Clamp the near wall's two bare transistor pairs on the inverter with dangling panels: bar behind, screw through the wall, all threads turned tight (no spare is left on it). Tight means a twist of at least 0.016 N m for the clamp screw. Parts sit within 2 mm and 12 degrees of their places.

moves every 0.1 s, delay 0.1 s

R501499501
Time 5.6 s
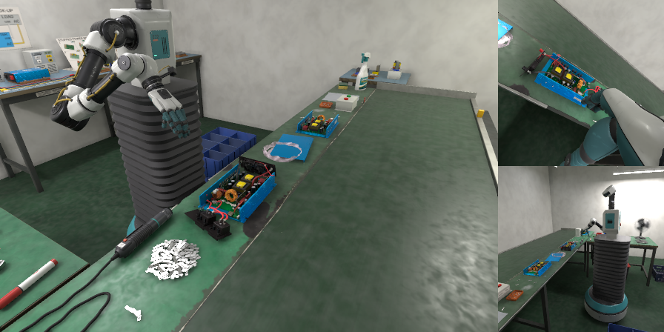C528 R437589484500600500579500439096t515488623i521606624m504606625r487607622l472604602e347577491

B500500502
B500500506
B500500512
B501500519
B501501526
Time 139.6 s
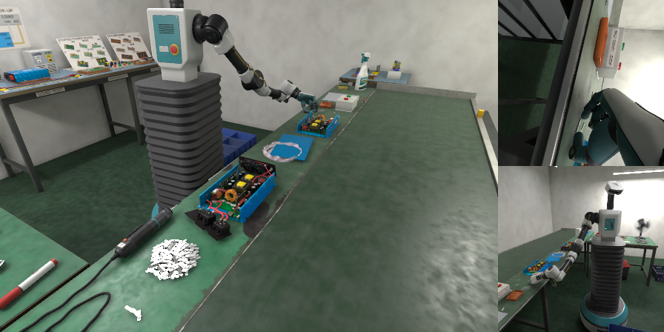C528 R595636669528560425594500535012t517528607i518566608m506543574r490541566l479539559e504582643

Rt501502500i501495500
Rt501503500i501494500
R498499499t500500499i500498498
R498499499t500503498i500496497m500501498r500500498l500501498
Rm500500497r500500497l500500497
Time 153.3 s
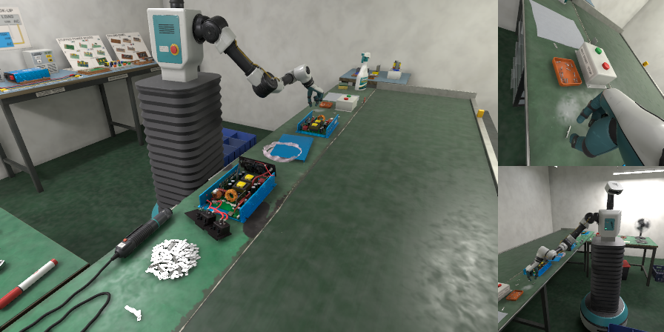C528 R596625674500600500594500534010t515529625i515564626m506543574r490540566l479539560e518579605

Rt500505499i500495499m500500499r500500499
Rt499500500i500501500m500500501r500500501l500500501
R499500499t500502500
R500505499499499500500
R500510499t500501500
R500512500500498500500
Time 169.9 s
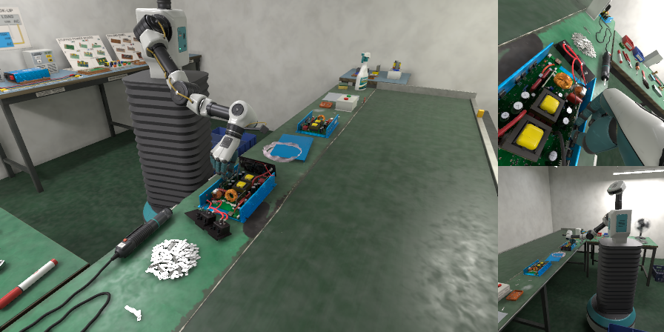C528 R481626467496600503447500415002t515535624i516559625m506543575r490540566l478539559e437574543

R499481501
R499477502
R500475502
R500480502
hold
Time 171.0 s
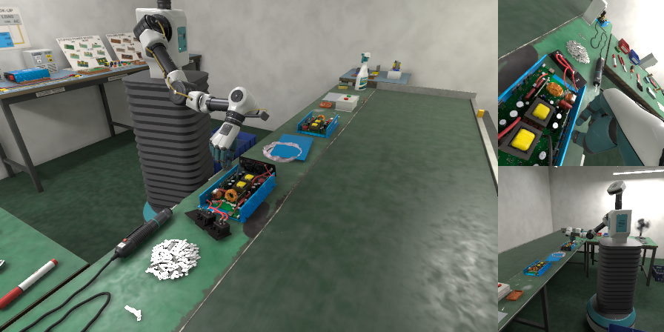C528 R481615467496600503447500415003t515534625i516560626m506543575r490540566l479539559e436573541

Rt500461500i499539498
Rt501465496i501531495
Rt501479496
Ri501506498
hold
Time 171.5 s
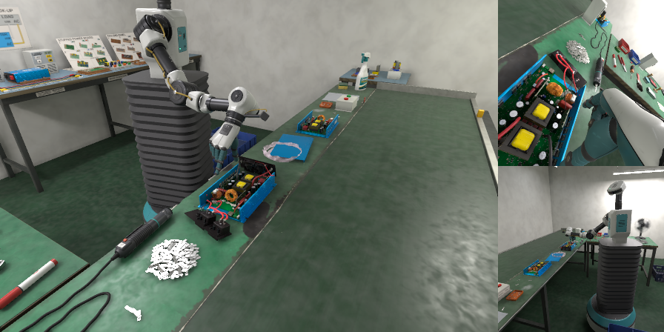C528 R481615467496600503447500415068t515489623i515601625m506543575r490540566l479539559e436573541

hold
R488484489499495500500t500512501i500488500
R477472476499490499500t500516501
R470473469499488499500t500514498i500490497
R470483471499487499500t500510493i500489485
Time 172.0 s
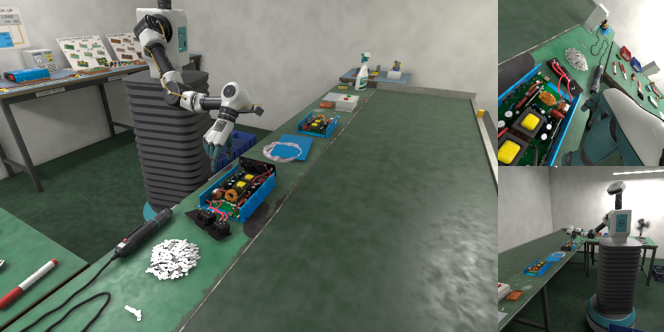C528 R476608460496600502454500411051t515501624i515590625m506543575r490540566l479539559e431573537

R472492473498486499500t500511485i500488483
R475495474498485499500t500510485i501490487
R477497476497486500500t501511490i502490496
R477497477496486500500t501511496i501489500
R478498479496485500500t501510499i501488500
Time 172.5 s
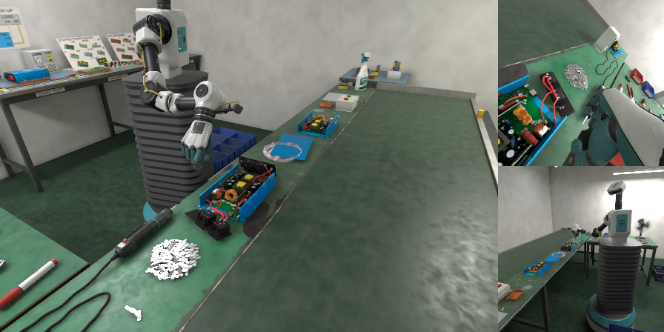C528 R463606446497600497477497403024t516519607i517572608m506543575r490540566l479539559e412572527

R480498480496484500500t501509500i501488500
R483498482496484500500t501506500i501494500
R485498484496484501500t501506500i501495500
R488497486496483501500t500506499
R491497488496483501500t500500499i500498499
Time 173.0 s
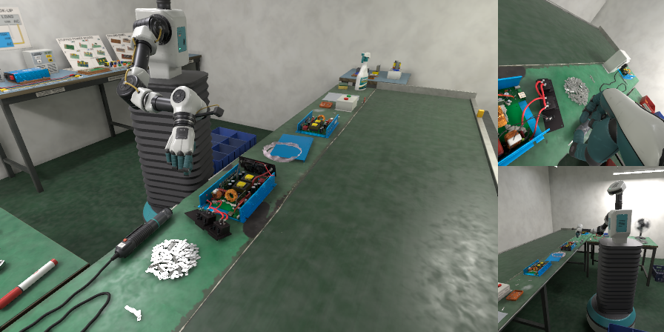C528 R455606436497599490505490401004t518532607i519559608m506543574r490540566l479539559e395566520

R493498490496483501500t500498499i500497499m500500498r500501498l500500498
R495498493495483502500t500502500i500499500m500501500r500501500l500500501
R498498495495483502500m500500501r500500501l500500501
R500498497496483502500t500504500i500501500m500500501
R501497499497489501500t500500499i500499499r499500500
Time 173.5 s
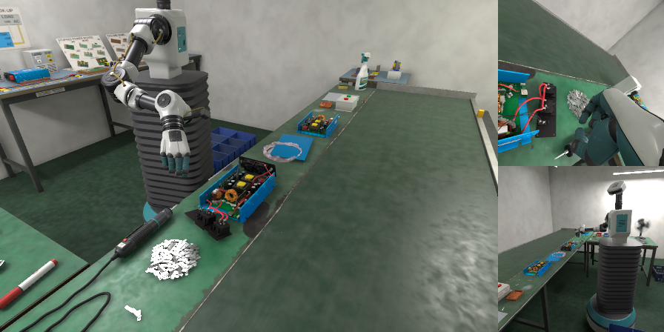C528 R452606431498598482535484408000t518535606i519557608m506544574r490540566l479539560e384559517

R500497501t500500499i500498499m500500497r500500497l500500498
Ri500499500m500500499r500500499l500500499
Rt500502500i500499500m500500499r500500499l500500499
Rt500502501i500502501m500500502r500500502l500500501
Rt500501501 B500500501
Rr500500501 B500499505
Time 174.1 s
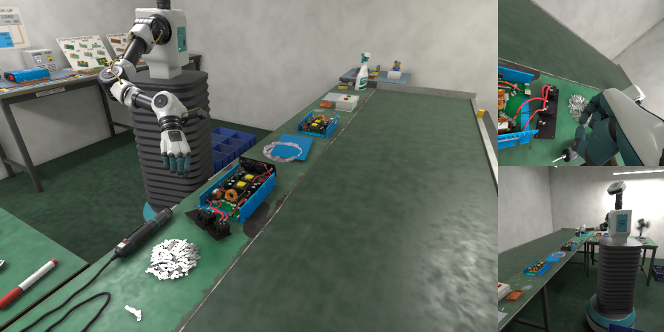C528 R453606431499598480541482411000t518537606i519556608m506543574r490540566l479539559e381557516

B501498511
B502497518
B502497524
B503496530
B503495536
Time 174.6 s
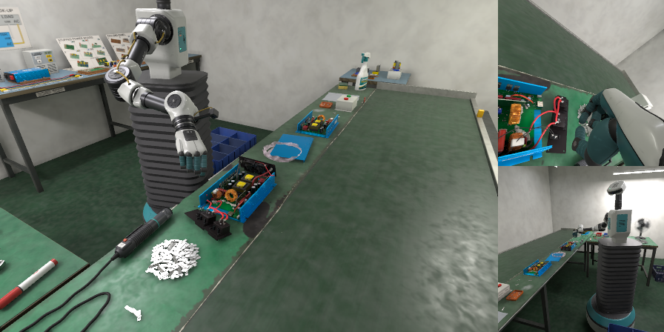C528 R466606433500598480546482413000t518537606i519557608m506543574r490540566l479539559e388557514

B504494541
B504494546
B505493552
B505492556
B505491560
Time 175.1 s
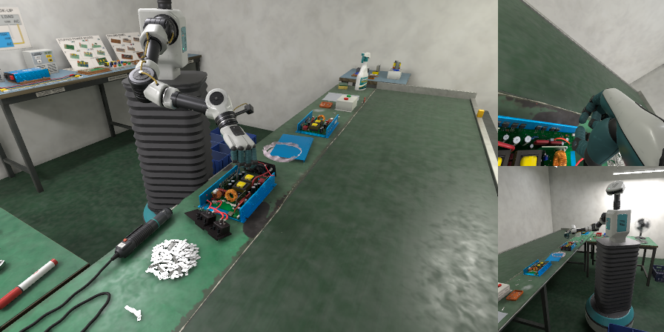C528 R501606443504598480561482423000t518537606i519557608m506543574r490540566l479539559e409557510

B506491565
B507490569
B507490572
B507490575
B507489577
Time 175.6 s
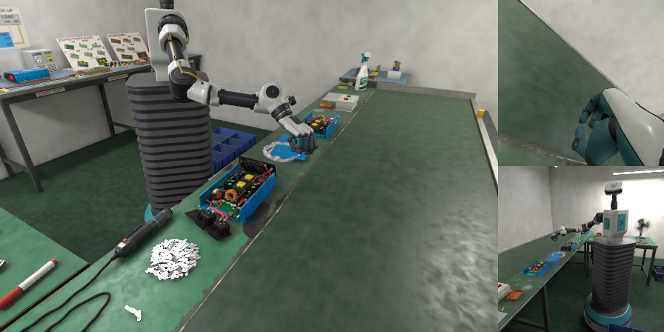C528 R550606470509598482579482441000t518537606i519557608m506543574r490540566l479539559e443557510

B507489579
B508489581
B508489583
B508488584
B508488585
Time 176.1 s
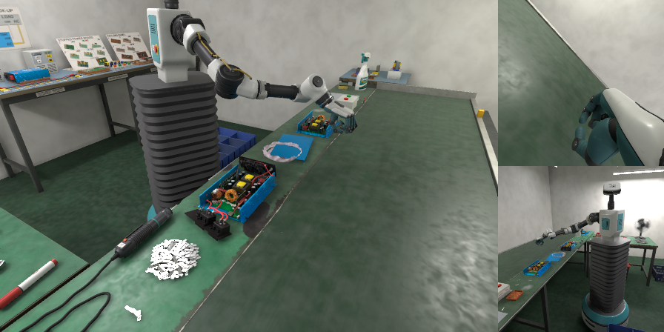C528 R596606517514598485593482468000t518537606i519557608m506543574r490540566l479539559e481557522

B508488584
B508489584
B508489583
B508489581
B507489578
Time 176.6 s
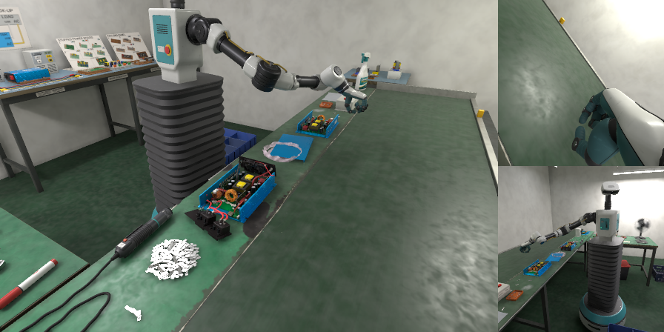C528 R626606578518598490598482499000t518537606i519557608m506543574r490540566l479539559e516557547

B507489577
B507490574
B507490572
B506490568
B506491564
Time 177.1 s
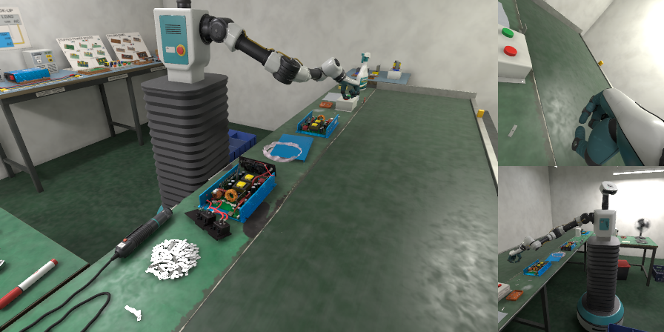C528 R635606639520598496595482527000t518537606i519557608m506543574r490540566l479539559e539557577

B506492560
B505492555
B504493551
B504494546
B504494540
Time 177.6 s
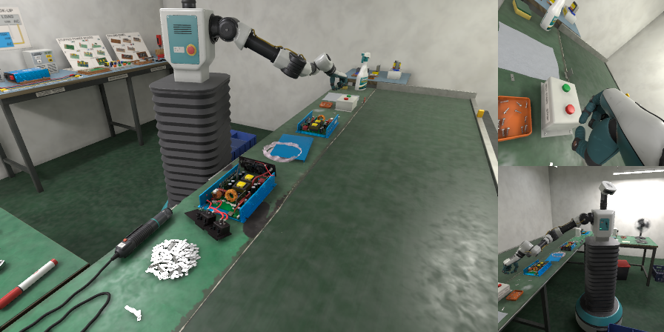C528 R631606684520598500586482547000t518537606i519557608m506543574r490540566l479539559e550557605

B503495535
B502496529
B502497523
B502498517
B501498511
